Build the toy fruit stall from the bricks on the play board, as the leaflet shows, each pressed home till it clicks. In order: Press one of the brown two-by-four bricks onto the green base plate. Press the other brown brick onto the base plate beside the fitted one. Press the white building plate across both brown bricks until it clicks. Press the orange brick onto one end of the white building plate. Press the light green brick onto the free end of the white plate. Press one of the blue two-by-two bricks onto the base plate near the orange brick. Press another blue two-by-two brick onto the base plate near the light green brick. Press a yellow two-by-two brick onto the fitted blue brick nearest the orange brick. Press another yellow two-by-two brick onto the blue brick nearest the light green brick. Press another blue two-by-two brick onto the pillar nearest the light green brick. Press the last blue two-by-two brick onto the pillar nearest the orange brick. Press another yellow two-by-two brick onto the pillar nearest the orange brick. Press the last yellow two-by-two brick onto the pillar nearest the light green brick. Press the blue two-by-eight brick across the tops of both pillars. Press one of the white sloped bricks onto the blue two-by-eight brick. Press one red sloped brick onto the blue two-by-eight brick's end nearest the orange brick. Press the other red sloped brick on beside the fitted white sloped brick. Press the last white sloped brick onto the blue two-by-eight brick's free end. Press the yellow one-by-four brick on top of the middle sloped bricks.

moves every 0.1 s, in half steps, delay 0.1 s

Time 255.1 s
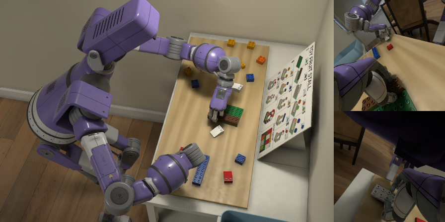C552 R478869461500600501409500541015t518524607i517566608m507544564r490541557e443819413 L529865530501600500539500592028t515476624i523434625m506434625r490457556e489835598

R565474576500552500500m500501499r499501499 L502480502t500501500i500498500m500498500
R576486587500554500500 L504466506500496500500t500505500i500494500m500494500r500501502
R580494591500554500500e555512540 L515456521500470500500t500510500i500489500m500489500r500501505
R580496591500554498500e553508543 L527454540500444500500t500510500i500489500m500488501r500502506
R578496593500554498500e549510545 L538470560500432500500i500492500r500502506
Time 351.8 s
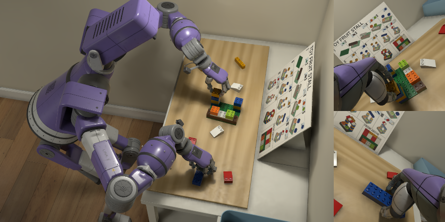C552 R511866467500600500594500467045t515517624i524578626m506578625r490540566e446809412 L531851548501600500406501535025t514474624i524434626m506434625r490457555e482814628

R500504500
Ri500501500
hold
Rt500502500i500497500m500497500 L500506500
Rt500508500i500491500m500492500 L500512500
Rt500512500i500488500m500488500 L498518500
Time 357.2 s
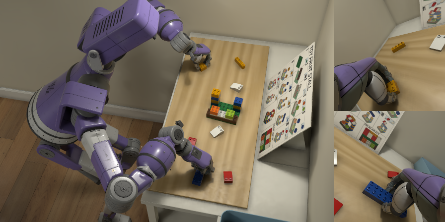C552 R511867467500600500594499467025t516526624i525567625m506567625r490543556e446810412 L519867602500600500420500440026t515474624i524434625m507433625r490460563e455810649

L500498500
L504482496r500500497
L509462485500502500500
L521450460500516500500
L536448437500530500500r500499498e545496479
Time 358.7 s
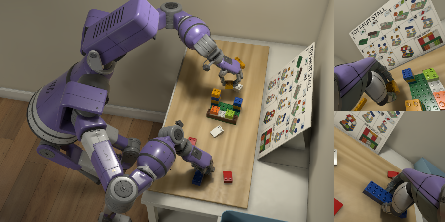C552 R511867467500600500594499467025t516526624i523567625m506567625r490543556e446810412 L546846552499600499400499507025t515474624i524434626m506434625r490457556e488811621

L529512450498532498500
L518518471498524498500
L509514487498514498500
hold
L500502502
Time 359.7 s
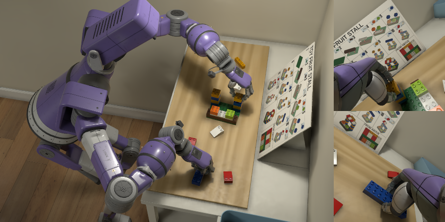C552 R511867467500600500594499467025t516526624i523567625m507567625r490543556e446810412 L553848540499600499406500534025t515474624i524434626m506434625r490457556e492813613

L500512502
L500512500
L500508500
hold
hold
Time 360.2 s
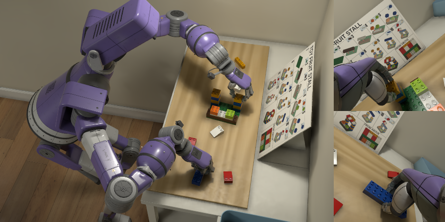C552 R511867467501600500594499467025t516526624i523567625m507567625r490543556e446810412 L553850540501600499406501535025t514474624i524434625m506434625r490457556e492814614

L500512500
L498518500
L498524500502500500500
Rt502534486i499481494 L498526500
L498526500
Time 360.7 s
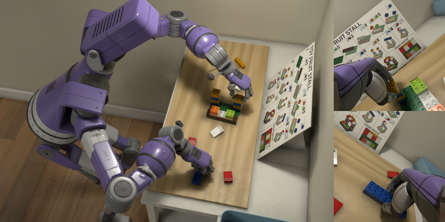C552 R511867467501600500594499467025t516526624i523567625m507567625r490543556e446810412 L553851540502600499406502535025t514474624i523434625m506434625r490457556e491815614

L498524500
L498516500
L498508500
L500506500
L500504500
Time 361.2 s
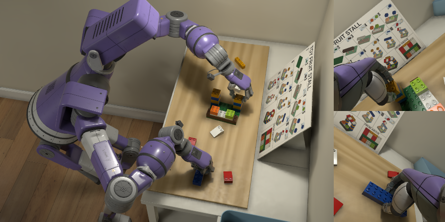C552 R511867467500600500594500467025t515526624i525566625m507567625r490543556e446810412 L553851540501600500406501535025t514474624i523434625m506434625r490457556e491815613

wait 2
L500500500t502482495i499509497m499509497
L500498500t500499500i500500501m500501500e500490502
L500494500t500501500i500499500m500499500
Rt505535486 L500492500t500501500i500498500m500498500
L500488500t500501499i500498499m500498499
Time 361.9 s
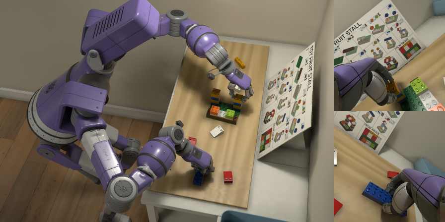C552 R511867467500600500594499467025t515526624i525566625m507567625r490543556e446810412 L553851540501600500406501535029t514477625i524433626m506433626r490457556e492813614

L500480500t500502500i500497500m500497500
L500476500t500507500i500492500m500492500r500501504
L500476500t500507500i500491500m500492500r500503506
L500484500t501505500r500502508
Li500497500
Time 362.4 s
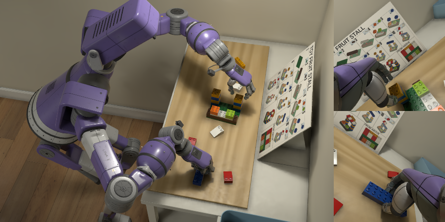C552 R511867467500600500594499467025t515526624i525566625m507567625r490543556e446810412 L553845540501600500406501535044t514483624i524424626m506424625r490459560e492811613

Lr500500504
hold
hold
Lt500503501i499496501m500504498r500500501
Rt506535486i496482494 Lt500511501i497487501m499520487
Lt500521501i495478500m499528472
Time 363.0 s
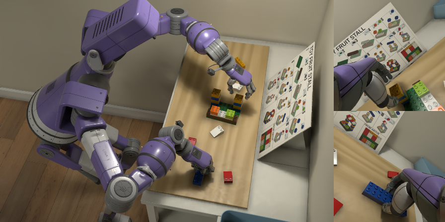C552 R511867467500600500594499467025t515526624i525566625m507567625r490543556e446810412 L553845540501600500406501535048t515486625i523420626m506425624r490460566e492811613

Lt500524498i494477497m500528458
Li494485497m501514464
Lm501505478
hold
Lm500501497
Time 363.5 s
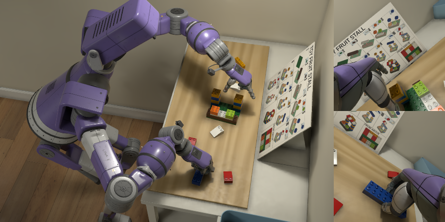C552 R511867467500600500594499467025t517526624i523566626m507566625r490543556e446810412 L553845540501600500406501535071t515511623i515395624m506456577r490460566e492811613

Lt500501500m500500498
hold
hold
R503480508 L501502518500506500500t500497501i500507502
R507460518500496500500 L501506540498510498500t500492502i500513502
R515452543500478500500 L502514564498514498500t500487501i500516498
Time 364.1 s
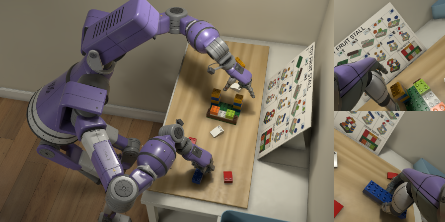C552 R511864468501600500594499467025t517526624i523567626m507566625r490543556e446810412 L553845543501600500407501537069t515511623i515398625m506456574r490460566e492811615

R525448569500458500500t502535486 L503524580498516498500t500489500i500512495
R532450584500448500500e548478523 L504542586498518496500t500491498i500510488
R536454594500446500500e558478534 L503554582498518496500t500492493i500504492
R539456600500446500500e563482542 L503558570500518498500t500493493i500504493
R539460600502448500500e561486548 L501554552500516498500t500496494
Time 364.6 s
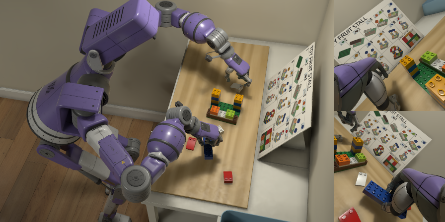C552 R519851489500600500600500509025t517526624i523566626m507566625r490543556e458805418 L554855564504600498414504552042t515494621i515417615m506456574r490460566e480814630

R539466598502450500500e560488552 L502544534498514498500t500495492
R539472600500448500500e558488556 L501532520498512498500t500495499i500503500
R539476602500448500500e559492568 L501518510t500499497i500500499
R539480604502450498500e555496575 Lt500500498
R539486604502448498500e551496579
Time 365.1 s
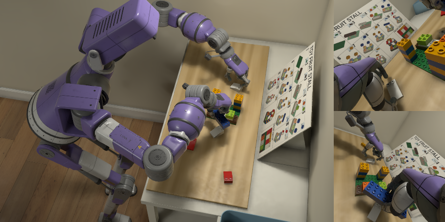C552 R530843517500600500583500555025t517526624i523566626m507566625r490543556e475801434 L555864571505600496420506560035t515488614i515420613m506456574r490460566e475816634

R539492604502446500500e548500587 Li500499500
R534496590502448500500e540508586 L500500500
R529500576502450498500e529508576
R519510551502458498500
R512516533500466498500
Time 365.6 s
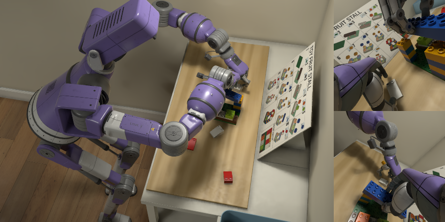C552 R540841542500600501548499588025t517526624i523567626m507566625r490543556e488802457 L555865571505600496420506560036t515488612i515418612m506456574r490460566e475817634

R507512516500482498500
R502504504t501535486i498482494
hold
R500500498500500500500
hold
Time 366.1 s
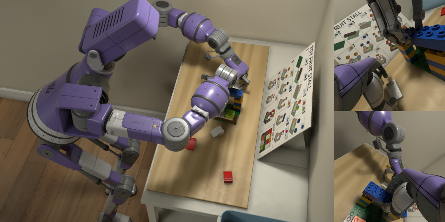C552 R541843545500600501537499593025t515526624i524566626m507566625r490543556e489804463 L555864571505600496420506560036t515488612i515418612m506456574r490460566e475817634

hold
R504506500 L500510500
R506510500500498502500 L502520500
R504512500 L502526500500502500500
R502512502 L500526500
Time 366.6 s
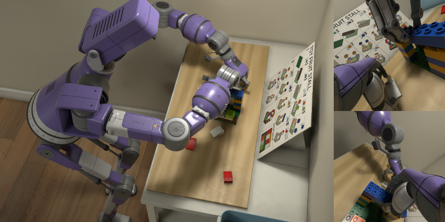C552 R542845545499600501536499593025t515526624i524566626m507567625r490543556e489805464 L555867571505600496420506560036t515488612i515418612m506456574r490460566e475817633

R500508500 L500522502
R500504500 L500516502
L500510500
hold
hold
R500512500 L500506500t501494495i501505495e502496500
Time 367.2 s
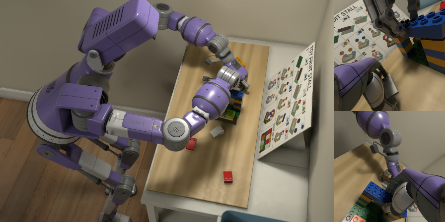C552 R542846545500600501536499593025t515526624i524566626m507566625r490543556e489805464 L555871571505600496421506561036t515488612i515418612m506456574r490460566e475819633

R500522500 L500512500t502489495i502511495e502496500
R498530498498500500500 Lt502489495i502511496
R498536498 L500508500t501490498i499498500
R498532498 Lt500498499i500500499
Lt500494498i500505498m500500498r500500498
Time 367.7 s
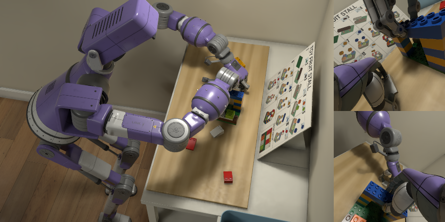C552 R542847545501600502537498593025t515526624i524566625m507566625r490543556e489806464 L555872571505600496421507561027t516481608i516422609m506456573r490460566e475819633

R500518498 Lt500490497i501511497m500500497r500500497
R500508498 Li501511497m500500497
R500506498 Lt501487497i502511496m500500497r500500497
R500504500 Lm500500497r500500497
R500502500 Lm500500497
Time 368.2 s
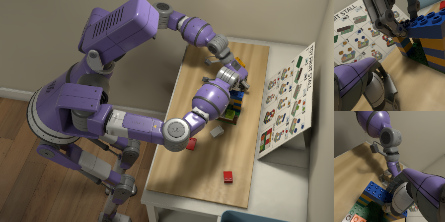C552 R542847545500600501537499593025t515526624i524566625m507566625r490543556e489806464 L555872571505600496421506560027t516482607i516424608m506455570r490459562e475819633

Lm500500497r500500497
Lm500500497
hold
Rt503527491i498486496m499487495 Lm500500497r500499498
R500500500t501510498i499495499m500495499
R500496500t500499500i500501500m500501500
R500494500t500499500i500501500m500501500 Lm500500498r500499498
R502490500t500499500i500502500m500502500
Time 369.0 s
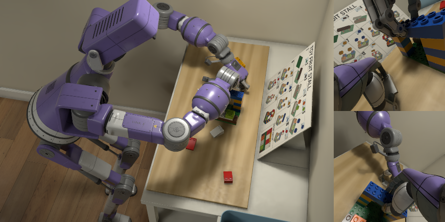C552 R542846545500600501536499593027t515524625i523567626m507567625r490543556e489806464 L555872571505600496421506560027t517482607i516424607m506455564r490459557e475819633

R502486500t500499500i500502500m500502500
R502482500t500495500i500506500m500505500r500499502
R500478500t500492500i500509500m500509500r500499505
R500476500m500507500r500499505
R500484500t500497500r500499505
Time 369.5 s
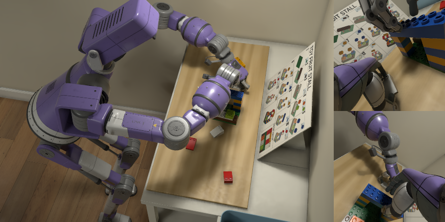C552 R542842545500600501536499593039t515519625i524573626m507573625r490542558e490804464 L555872571505600496421506560028t517482607i516425607m506454563r490458556e475819633

Rr500499505
R502500500r500499505
hold
hold
hold
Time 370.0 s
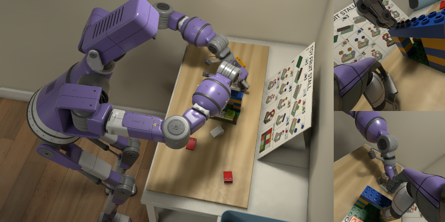C552 R542840545500600501536499593046t515516625i524578626m507577625r490541566e490803465 L555872571505600496421506560028t517482607i516425607m506454563r490458556e475819633

Rt500499500i500501500
Rt500493501i498508501m499490495
Rt500483501i495518501m498477480
Rt500476499i493521499m499470462
Rt501479497i494520497m500478458
Ri496512497m501489470
Rm501497486
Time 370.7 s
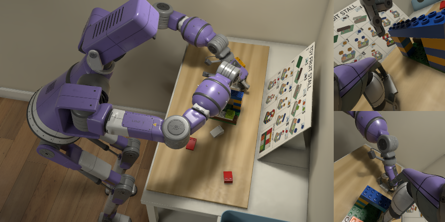C552 R542840545500600501536499593067t515492624i516603625m506545584r490541566e490803465 L555872571505600496421506560028t517482607i516425607m506454563r490458556e475819633

Rm501499494
hold
Rm500500499
hold
hold
hold
hold
hold
hold
Lt500486496r500499500
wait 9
R487498483t500510501i500496501
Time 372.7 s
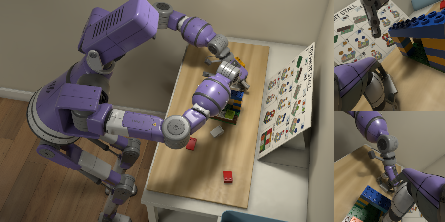C552 R542840545500600501536499593071t515488623i515606624m506543574r490541566e490803465 L555872571505600497421506560027t517482607i516424607m506454563r490457556e475819633

R472496464502498500500t500515502i500491502e487496449
R454498443t500516497i500489501
R441500428502498500500t500514490i500487499
R432508416502498500500t500510489i500488493
R430516410502496500500t500503495i500489488
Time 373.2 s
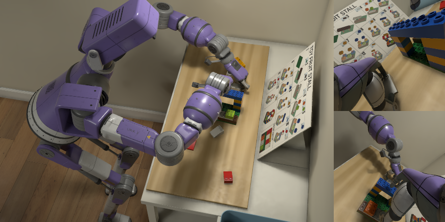C552 R530840531501600502535497594043t516508618i515591625m506543574r490541566e484803449 L555872571505600496421506560027t517482607i516424607m506454563r490457556e475819633

R428530409t499502496i499495493e431516402
R432544414502498502500i499498496e426518413
R435560420502496502500i500499497e421526423
R441570428e422526435
R450568439502498500500e428518449
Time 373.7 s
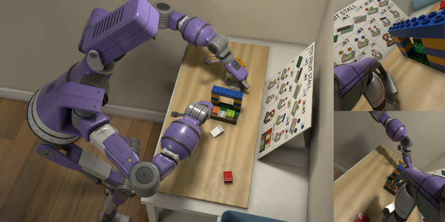C552 R511851508502600505533495594035t515512612i515582614m506543574r490541566e464809424 L555872571505600496421506560027t517482607i516424607m506454563r490457556e475819633

R461558452502498500500e441516464
R472548464
R485534479500498500500
R493520490
hold
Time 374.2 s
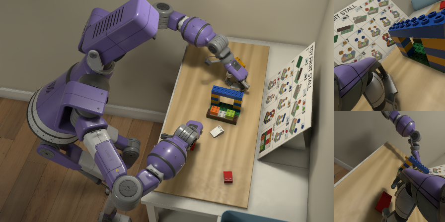C552 R502864498502600506531494595035t515512612i515581612m506543574r490541566e450813415 L555872571505600496421506560027t517482607i516424607m506454563r490457556e475819633

hold
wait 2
R502510500
R504520502
R502526502
R502526500502500502500
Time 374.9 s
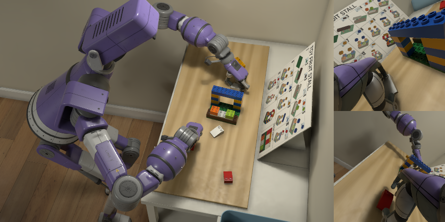C552 R503867498502600506531494595035t515512612i515581612m506543574r490541566e450814415 L555872571505600497421506560027t517482607i516424607m506454563r490457556e475819633

R502522500
R500516500500500500500
R500510500
hold
hold
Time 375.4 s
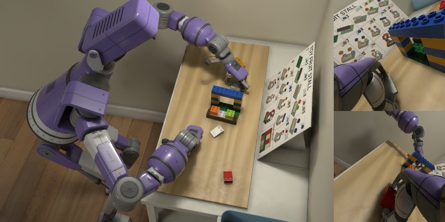C552 R503871498502600506531494595035t515512612i515581612m506543574r490541566e450816416 L555872571505600497421506560027t517482607i516424607m506454563r490457556e475819633

R502508500t501505495i501495495
R502512500t502511495i502489495
R500510502t502511495i502489496
R500508500t501506499i501494499
Rt500503499i500496498m500501500r500500499
Rt500504499i500495497m500500498r500500497
Rt500505499m500500497
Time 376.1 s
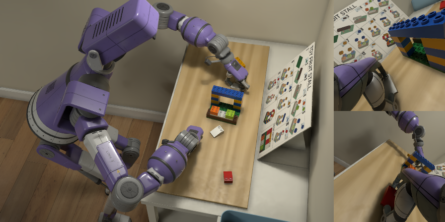C552 R503872498502600506531493595027t516517608i516575608m506544573r490541565e450817416 L555872571505600496421506560027t517482607i516424607m506454563r490457556e475819633

Rt500508498i501492498m500500497r500500497
Ri501491498m500500497r500500497
Rt500509498m500500497
Rt501510497i502490497m500500497r500500497 Lt499487496
hold
Rt501511498i502489497m500500497r500501498
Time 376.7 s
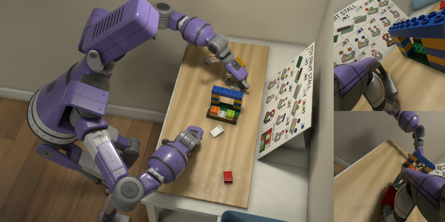C552 R503872498502600506531494595027t516517607i516574608m506544568r490541560e450817416 L555872571505600496421506560027t517482607i516424607m506454563r490457556e475819633

hold
R500502502t500512497i501487496m500500497r500501498
R502486506
R507464516
R518442535i502488496m500500499r499501499
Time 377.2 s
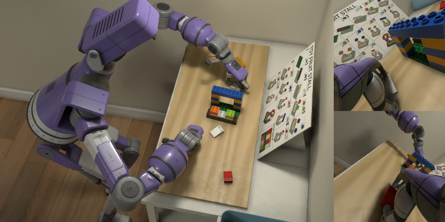C552 R503870499502600506531494595027t516517608i516574608m506545564r490542557e450817416 L555872571505600497421506560027t516482607i516424607m506454563r490457556e475819633

R530432556500502500500e554478528
R539430572
R545434581500502500500
R548438587
R548446589500502500500
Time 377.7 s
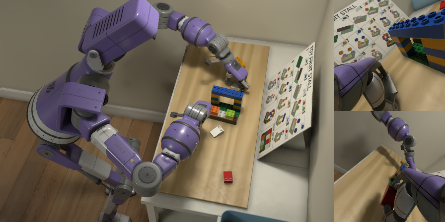C552 R513852517502600506532494594027t516517608i517574608m506545563r489543557e466812426 L555872571505600497421506560027t516482607i516424607m506454563r490457556e475819633

R553454597500504498500e570474584
R553466597
R546478585
R539488572500502500500
R530500552
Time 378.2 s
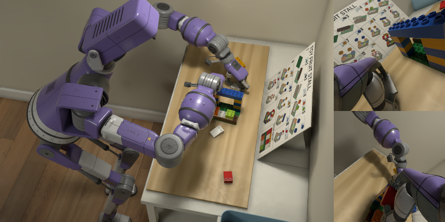C552 R526842541502600505534494594027t516517608i517574608m506545563r489543557e484807449 L555872571505600497421506560027t516482607i517424607m506454563r490457556e475819633

R518512533500502498500
R509512515
hold
hold
hold
R502504500496502502500
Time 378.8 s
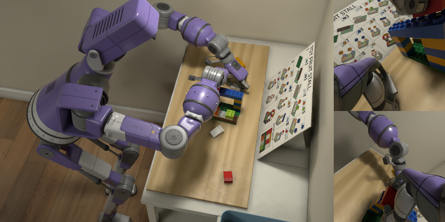C552 R530843548502600505535494593027t516517608i517574608m506545563r489543557e487807457 L555872571505600497421506560027t516482607i517424607m506454563r490457556e475819633

R502508500490504507500
R500512502
R500514500
R500510500
hold
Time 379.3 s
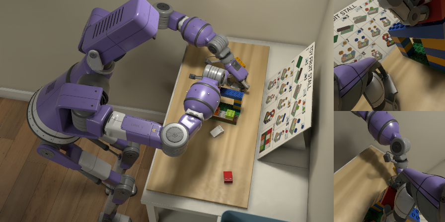C552 R530846547499600501537499593027t516517608i517574608m506545563r489543557e488806459 L555872571505600496421506560027t516482607i517424607m506454563r490457556e475819633

hold
R500512500
R500518498
R500524498
R500528498e498504496
R500528498e498504496
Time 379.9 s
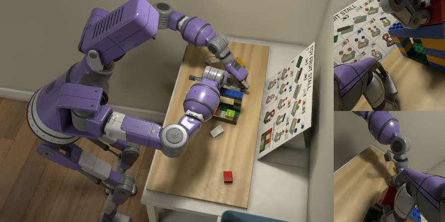C552 R530846547500600502537498593027t516517608i517574607m506545563r489543557e488807459 L555872571505600496421506560027t516481607i517424607m506454563r490457556e475819633

hold
R500518498
R500510498
R500508500
R502506500
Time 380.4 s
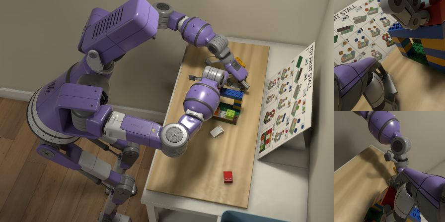C552 R530846547500600501537499593027t516517608i517574607m506545563r489543557e488806459 L555872571505600496421506561027t516481607i517424608m506454563r490457556e475819633

R502504500
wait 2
R500510498
R500518498
R500526498
R500534498
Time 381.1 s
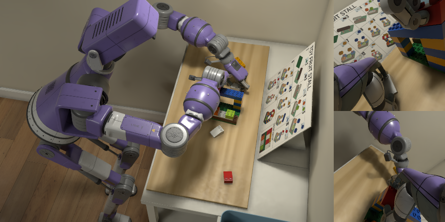C552 R530846547500600502537499593027t516517608i517574607m506545563r489543557e488806459 L555872571505600497421506561027t516481607i517424608m506454563r490457556e475819633

R500536498
hold
R498536496502500502500
R498536496506500500500
R500534498494500504500
